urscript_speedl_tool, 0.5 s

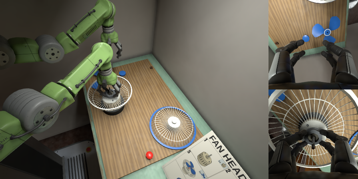R -131 590 475, 0 100 0, 100 0 -9, 33, tips 19 -24 145, 18 25 146, -18 24 146, -18 -25 146. L -136 518 709, 0 100 0, -100 0 -9, 50, tips 19 33 146, 18 -33 147, -18 -32 147, -18 33 147. Base. Camera 1505, -1 76 64, 100 1 0

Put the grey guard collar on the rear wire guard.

speedl(in_tool([-0.001, 0.001, 0.002, 0.01, 0.00, 1.76]), a=5) # right
rq_move(220) # right
set_thumb([0.000, 0.019, -0.012]) # right
set_index([0.000, -0.024, -0.020]) # right
set_middle([0.000, -0.024, -0.022]) # right
set_ring([0.000, 0.024, -0.022]) # right
speedl(in_tool([0.000, 0.001, 0.000, 0.00, 0.00, 0.00]), a=5) # left
rq_move(155) # left
set_thumb([0.000, 0.000, 0.000]) # left
set_index([0.000, 0.000, 0.000]) # left
set_middle([0.000, 0.000, 0.000]) # left
set_ring([0.000, 0.000, 0.000]) # left
set_base([0.000, 0.000, 0.000])
